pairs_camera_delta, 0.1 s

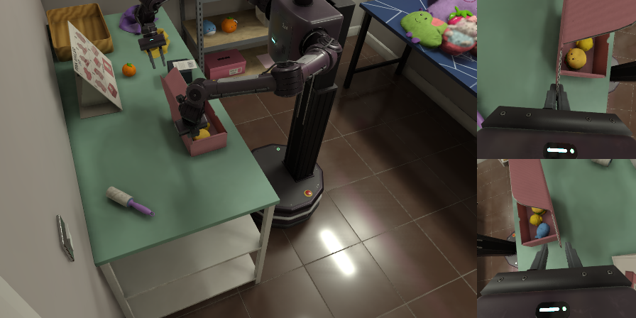R -345 -409 1656, 23 93 28, -96 27 -10, 34. L -186 -96 1472, -15 32 94, 90 -35 26, 2. Base. Camera 2015, 4 -66 -75

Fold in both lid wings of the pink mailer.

R: position x=+0 y=+19 z=+5 rotation rx=+9.1 ry=-11.1 rz=-1.6 | L: position x=+0 y=+1 z=+0 grip=-2 | base forward=+0 left=+0 turn_left=+0.0
